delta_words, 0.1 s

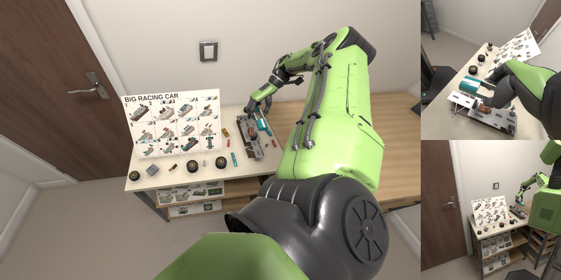R 213 479 512, 5 96 -26, -99 1 -14, 32, tips 15 23 124, 24 70 125, 6 70 125, -10 43 55. Base. Head -38 52. Camera 668, 0 79 61, 100 0 0

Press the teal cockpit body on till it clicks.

R down 26 away 1 tipaway 0 close 15t502518495i499490498m500491497r500500500 B500500500
